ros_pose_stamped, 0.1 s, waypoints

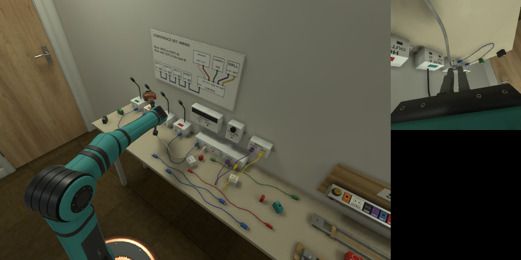R 626 470 150, 23 70 -68, -95 31 1, 11. Base. Camera 180 -367 880, 53 54 -65, 74 -67 5
pose: {position: {x: 0.6255, y: 0.4696, z: 0.1497}, orientation: {x: -0.536, y: 0.744, z: 0.236, w: 0.322}}
gripper: {position: 0.0109}
base: {forward: 0.0000, left: 0.0000, turn_left: 0.000}

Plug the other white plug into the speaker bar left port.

pose: {position: {x: 0.6477, y: 0.4292, z: 0.2090}, orientation: {x: -0.443, y: 0.802, z: 0.192, w: 0.352}}
gripper: {position: 0.0000}
base: {forward: 0.0000, left: 0.0003, turn_left: -0.001}
